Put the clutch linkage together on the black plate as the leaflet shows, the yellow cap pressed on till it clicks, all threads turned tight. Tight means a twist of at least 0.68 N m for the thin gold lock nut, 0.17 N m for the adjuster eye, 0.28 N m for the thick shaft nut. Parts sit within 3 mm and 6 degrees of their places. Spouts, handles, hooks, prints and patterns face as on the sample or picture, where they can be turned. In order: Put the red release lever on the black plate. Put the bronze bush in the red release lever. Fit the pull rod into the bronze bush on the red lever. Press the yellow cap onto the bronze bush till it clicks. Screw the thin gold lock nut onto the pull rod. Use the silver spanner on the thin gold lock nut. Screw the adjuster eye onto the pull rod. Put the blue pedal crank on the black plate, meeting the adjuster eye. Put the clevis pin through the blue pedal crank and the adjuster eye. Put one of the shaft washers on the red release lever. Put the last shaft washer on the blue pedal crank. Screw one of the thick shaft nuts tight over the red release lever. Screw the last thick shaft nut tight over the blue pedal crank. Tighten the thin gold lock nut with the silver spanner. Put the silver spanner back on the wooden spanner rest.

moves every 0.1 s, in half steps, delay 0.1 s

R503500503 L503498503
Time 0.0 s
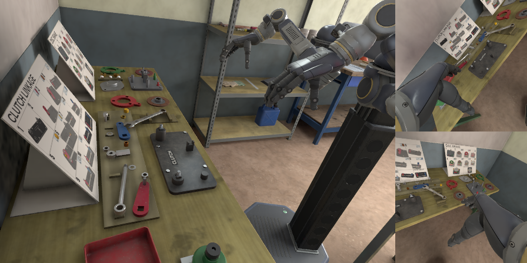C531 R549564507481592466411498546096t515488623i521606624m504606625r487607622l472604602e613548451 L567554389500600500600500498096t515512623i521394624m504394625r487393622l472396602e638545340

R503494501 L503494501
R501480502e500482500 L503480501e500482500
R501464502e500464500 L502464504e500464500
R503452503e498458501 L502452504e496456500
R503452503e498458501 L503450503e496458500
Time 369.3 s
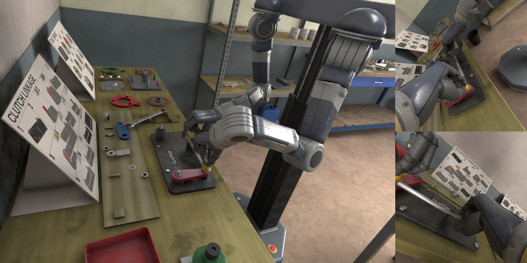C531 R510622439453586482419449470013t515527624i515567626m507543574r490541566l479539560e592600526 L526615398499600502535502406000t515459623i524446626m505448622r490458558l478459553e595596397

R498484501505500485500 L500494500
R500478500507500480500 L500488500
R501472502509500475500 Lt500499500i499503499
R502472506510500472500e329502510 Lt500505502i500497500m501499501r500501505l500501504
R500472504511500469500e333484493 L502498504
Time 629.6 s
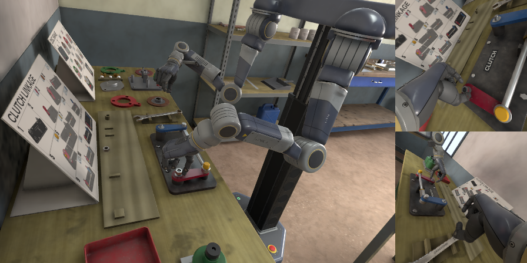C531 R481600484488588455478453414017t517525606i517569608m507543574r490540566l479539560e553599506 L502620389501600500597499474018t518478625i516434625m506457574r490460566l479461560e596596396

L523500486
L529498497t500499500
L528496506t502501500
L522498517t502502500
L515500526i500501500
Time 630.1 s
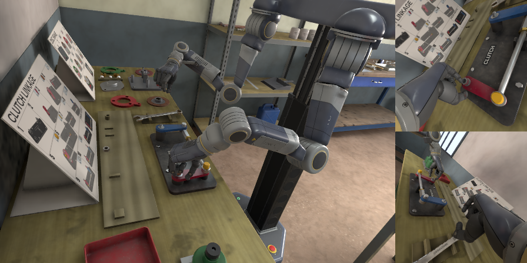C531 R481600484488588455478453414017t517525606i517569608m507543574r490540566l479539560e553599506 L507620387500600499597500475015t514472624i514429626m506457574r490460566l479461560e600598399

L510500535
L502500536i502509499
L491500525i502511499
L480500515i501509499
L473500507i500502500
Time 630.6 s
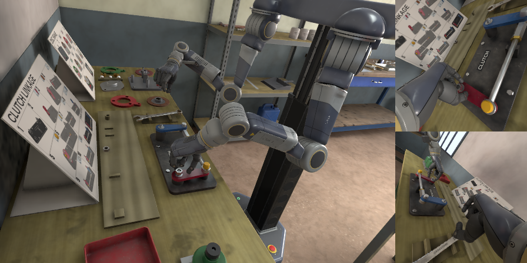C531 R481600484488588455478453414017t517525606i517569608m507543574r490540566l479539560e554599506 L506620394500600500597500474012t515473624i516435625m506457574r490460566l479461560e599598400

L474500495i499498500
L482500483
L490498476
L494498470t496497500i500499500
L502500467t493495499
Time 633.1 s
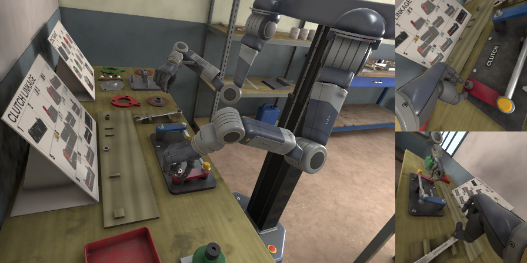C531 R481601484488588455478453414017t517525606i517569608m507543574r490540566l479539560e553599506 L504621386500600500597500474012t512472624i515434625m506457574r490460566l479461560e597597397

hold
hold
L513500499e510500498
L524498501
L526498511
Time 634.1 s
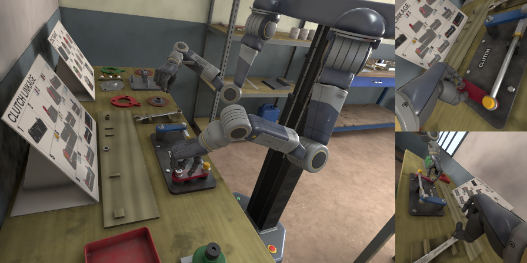C531 R481601484488588455478453414017t517525606i517569608m507543574r490540566l479539560e554599506 L508621392500600500597500474016t515473624i514429626m506457574r490460566l479461560e601598401

L475498508i501505500
L472500501i499500500
L478500489i499498500
L487498479
L493498473
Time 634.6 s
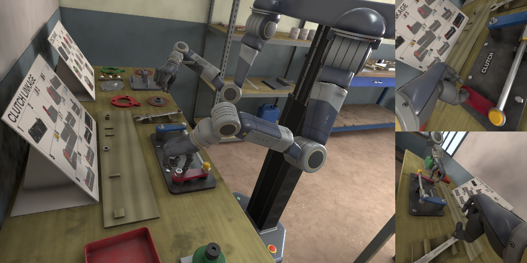C531 R481601484488588455478453414017t517525606i517569608m507543574r490540566l479539560e553599506 L502621392501600500597499474017t519477625i515434625m506457574r490460566l479461560e596596397

L497500467t495495499i500499500
L508500471t493493499
L519500483t496493499
L527498493t499498500
L530496500t501501500
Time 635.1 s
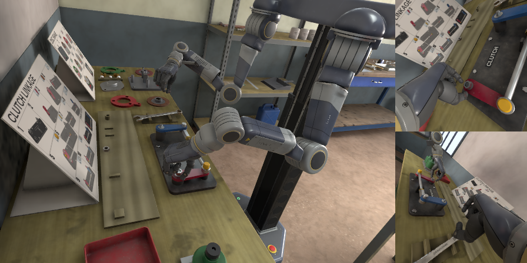C531 R481601484488588455478453414017t517525606i517569608m507543574r490540566l479539560e553599506 L504621386500600500597500474011t513472624i515434625m506457574r490460566l479461560e598597397

L526498511
L517500521
L511500532
L507502538i501506499
L497500534i502510499
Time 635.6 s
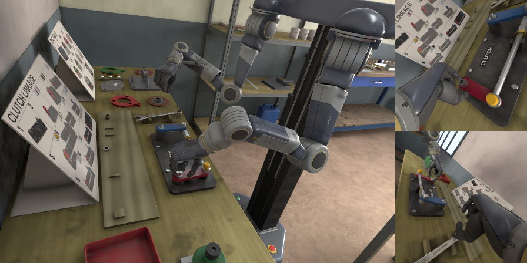C531 R481601484488588455478453414017t517525606i517569608m507543574r490540566l479539560e553599506 L508621391500600500597500475016t514473624i514427626m506457574r490460566l479461560e601599402

L485498521i502510499
L476500510
L472500501i499500500
L478500489i499498500
L487498479i499497500
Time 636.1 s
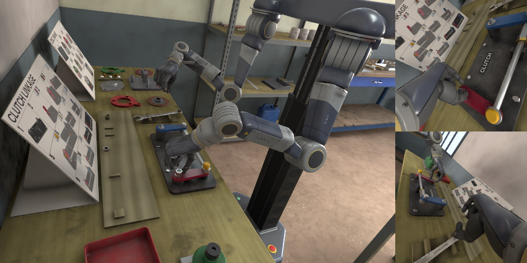C531 R481601484488588455478453414017t517525606i517569608m507543574r490540566l479539560e553599506 L502621393501600500597499474015t517475625i515435625m506457574r490460566l479461560e597597398

L493498473
L497500467t495496499
L507500469t493493499
L518500482t495493499
L527498493t499497500
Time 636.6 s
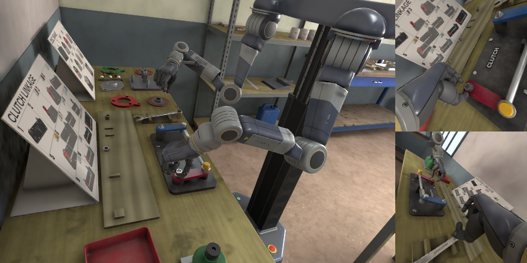C531 R481601484488588455478453414017t517525606i517569608m507543574r490540566l479539560e553599506 L502621387500600500597500474013t514473624i515433625m506457574r490460566l479461560e596596396

L531496502t501501500
L527498513
L517500521
L510500530
L507500538i501507499
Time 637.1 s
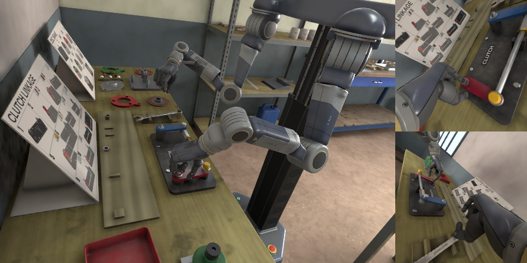C531 R481601484488588455478453414017t517525606i517569608m507543574r490540566l479539560e553599506 L508621389499600499597500475017t514473624i514425626m506457574r490460566l479461560e601598401

L497500534i502510499
L484500519i502510499e489494483
L476500510i501505500
L474500500i499500500
L479500491i499498500
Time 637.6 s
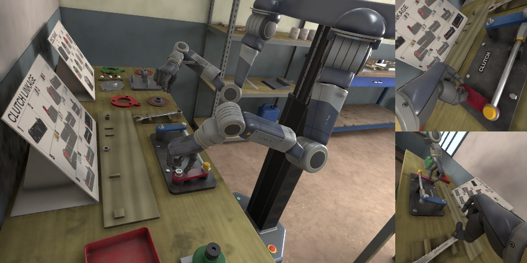C531 R481601484488588455478453414017t517525606i517569608m507543574r490540566l479539560e553599506 L503621394501600500597499474012t514473624i516436625m506457574r490460566l479461560e598597398

L485498480
L493498473i500498500
L497498467t495496499
L508498471t493493499
L518500482t496493499
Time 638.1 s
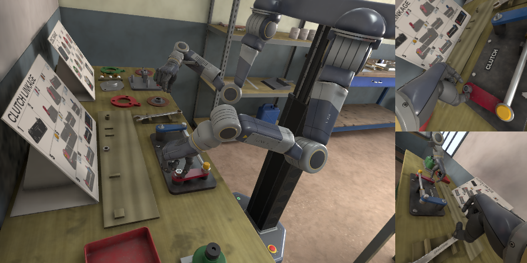C531 R481600484488588455478453414017t517525606i517569608m507543574r490540566l479539560e553599506 L502621388500600500597500474016t516476625i515433625m506457574r490460566l479461560e596596396

L527500493t499497500
L530498500t501500500
L526498511t502502500
L517498521
L510500530
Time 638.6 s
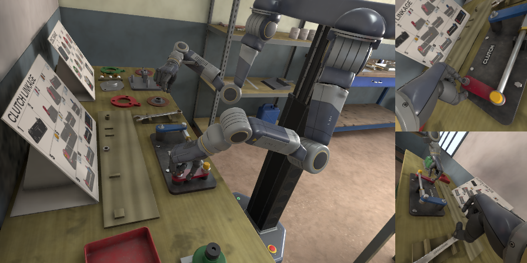C531 R481601484488588455478453414017t517525606i517569608m507543574r490540566l479539560e553599506 L508621387500600499597500475016t515473624i514428626m506457574r490460566l479461560e601598399

L507502538i501507499
L497500534i502510499
L485498521i502511499
L476498510i501505499
L472500501i499500500
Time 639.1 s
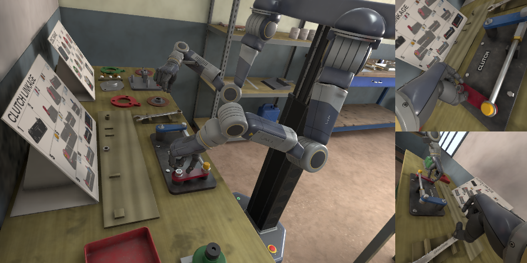C531 R481600484488588455478453414017t517525606i517569608m507543574r490540566l479539560e554599506 L505621394500600500597500474012t515473624i516436625m506457574r490460566l479461560e599598400

L478500489i499497500
L487498479
L493498473
L497498467t494496500
L507498469t492494499
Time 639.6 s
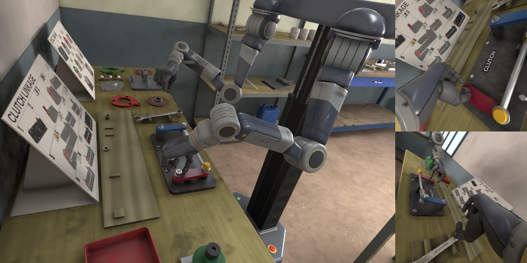C531 R481600484488588455478453414017t517525606i517569608m507543574r490540566l479539560e553599506 L502621389501600500597499474018t519478625i515434625m506457574r490460566l479461560e596596396

L518500482t493492499
L527500493t498497500
L530498500t501500500
L526498511
L517498521
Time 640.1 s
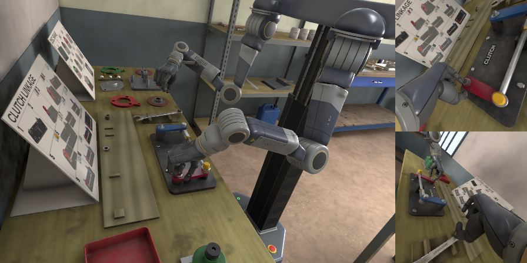C531 R481600484488588455478453414017t517525606i517569608m507543574r490540566l479539560e553599506 L507621387500600499597500475014t514472624i514431625m506457574r490460566l479461560e600598399

L511500532t501501500
L507502538i501506499
L498500533i502510499
L487498521i501510499
L486498508
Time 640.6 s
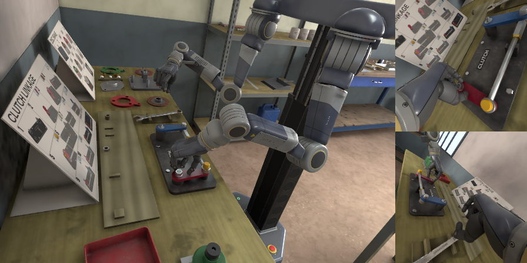C531 R481600484488588455478453414017t517525606i517569608m507543574r490540566l479539560e554599506 L507621394500600500597500474013t515473624i515434625m506457574r490460566l479461560e600598401

L494500502i499500500
Li500498500
hold
L500498500i500498500
L490498502
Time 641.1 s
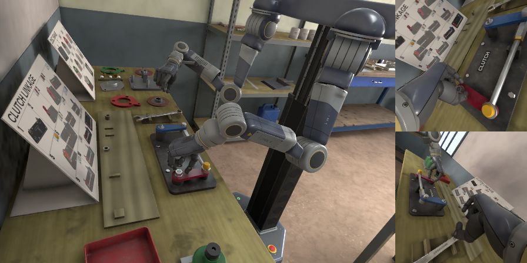C531 R481601484488588455478453414017t517525606i517569608m507543574r490540566l479539560e553599506 L506621394500600500597500474013t515473624i515434625m506457574r490460566l479461560e600598401

L480498499
L481500491
L487500479
L492500471e493490477
L495500467
